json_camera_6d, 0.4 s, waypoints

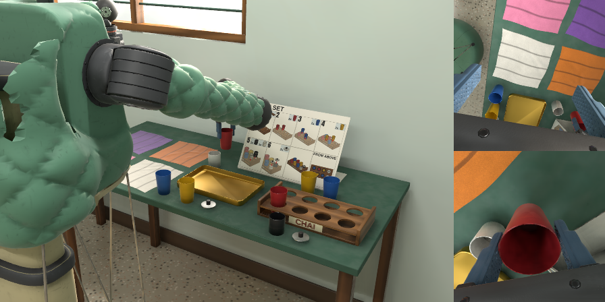R -4 -74 2056, 0 92 39, 84 -21 51, 59. L -455 -337 1836, 0 92 39, 51 -33 79, 110. Base. Camera 1626, 1 -92 -39
{"right": {"position": [-0.004, -0.074, 2.056], "rotation": [-0.549, -0.328, 0.769, 0.836, -0.211, 0.507], "gripper": 0.059}, "left": {"position": [-0.455, -0.337, 1.836], "rotation": [-0.858, -0.201, 0.473, 0.514, -0.333, 0.790], "gripper": 0.110}, "base": [0.000, 0.000, 0.000]}

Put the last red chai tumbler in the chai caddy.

{"right": {"position": [-0.006, -0.125, 2.006], "rotation": [-0.536, -0.329, 0.778, 0.844, -0.203, 0.496], "gripper": 0.054}, "left": {"position": [-0.455, -0.337, 1.836], "rotation": [-0.859, -0.201, 0.471, 0.513, -0.334, 0.791], "gripper": 0.110}, "base": [0.000, 0.000, 0.000]}
